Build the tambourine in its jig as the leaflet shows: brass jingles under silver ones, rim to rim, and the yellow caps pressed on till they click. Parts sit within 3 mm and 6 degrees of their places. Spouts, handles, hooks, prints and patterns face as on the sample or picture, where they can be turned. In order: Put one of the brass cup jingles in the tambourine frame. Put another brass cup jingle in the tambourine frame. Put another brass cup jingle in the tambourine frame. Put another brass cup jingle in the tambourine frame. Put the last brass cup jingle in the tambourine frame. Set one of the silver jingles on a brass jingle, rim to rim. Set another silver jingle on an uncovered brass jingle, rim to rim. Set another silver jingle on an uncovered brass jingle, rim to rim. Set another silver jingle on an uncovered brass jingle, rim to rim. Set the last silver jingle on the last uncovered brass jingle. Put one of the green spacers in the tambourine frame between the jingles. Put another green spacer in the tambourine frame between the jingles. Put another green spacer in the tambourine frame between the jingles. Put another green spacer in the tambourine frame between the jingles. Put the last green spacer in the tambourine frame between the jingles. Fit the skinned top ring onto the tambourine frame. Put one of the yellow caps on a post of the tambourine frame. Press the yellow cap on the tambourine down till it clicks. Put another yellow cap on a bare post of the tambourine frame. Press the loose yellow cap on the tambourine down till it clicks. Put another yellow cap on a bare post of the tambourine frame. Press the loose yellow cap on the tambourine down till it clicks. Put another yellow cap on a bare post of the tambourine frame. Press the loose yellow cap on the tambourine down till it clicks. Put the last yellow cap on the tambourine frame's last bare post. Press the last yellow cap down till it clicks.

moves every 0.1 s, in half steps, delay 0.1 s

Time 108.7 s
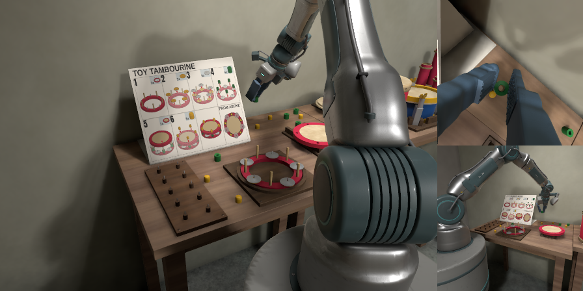C529 R527596512458584535557494582017e551494405

R490496423497462500500
R491498421500462500500
R489498420500462500500
R489498420498462499500
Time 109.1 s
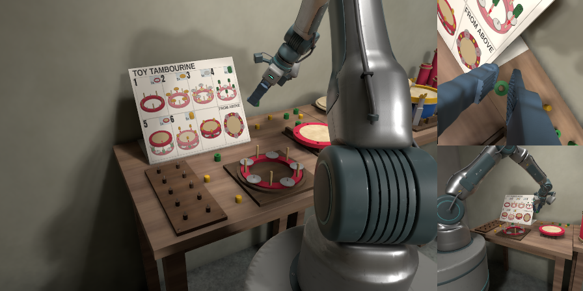C529 R525595496449583522532494595017e552489400

R490500423497462500500
R490498423497462500500
R491498421498462499500
R491500421500462500500
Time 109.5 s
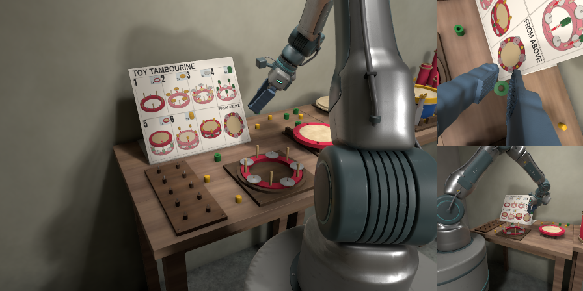C529 R523595481445583508507495600017e552486398

R491506421500462500500
R492512423498462499500
R493520425498462499500
R493524428498462499500
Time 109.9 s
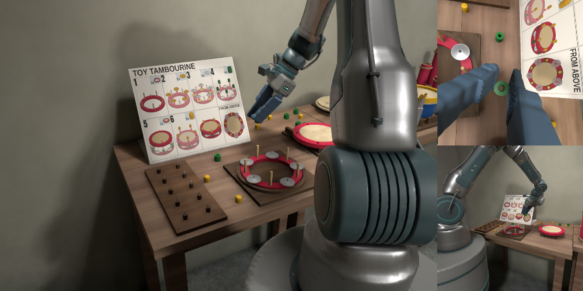C529 R521597463446584491476495597017e551483394

R494528434500470500500
R495528442499480502500
R495522458
R497514475498498499500
